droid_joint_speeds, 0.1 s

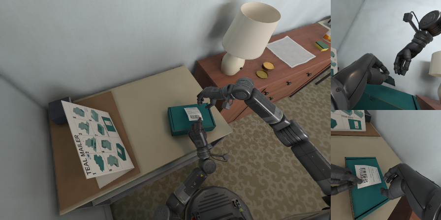R joints 94 0 -53 57 61 -78 11, 646 84 961, -4 8 -100, 77 64 2, 23, tips 15 28 124, 21 65 125, 4 66 125, -12 66 121, -28 68 109. L joints 37 34 -50 117 -65 -57 131, 576 125 939, 92 -38 -8, -30 -56 -77, 0, tips 9 -45 123, 17 -52 125, 6 -45 63, -10 -43 56, -22 -41 51. Torso joints 177. Base. Camera 299 406 1629, 47 -15 -87, -25 -97 4

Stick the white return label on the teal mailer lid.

[0.00, 0.00, 0.00, 0.00, 0.00, 0.00, 0.00, 0.77, 0.000, 0.000, 0.000, 0.000, 0.000, 0.000, 0.000, 0.000, 0.000, 0.000, 0.000, 0.000, 0.000, 0.000, 0.000, 0.00, 0.00, 0.00, 0.00, 0.00, 0.00, 0.00, 1.00, -0.013, 0.010, 0.002, 0.000, 0.000, 0.000, 0.000, 0.000, 0.011, 0.001, 0.001, 0.013, 0.000, 0.000, 0.000, 0.000, 0.000, 0.000, 0.00]
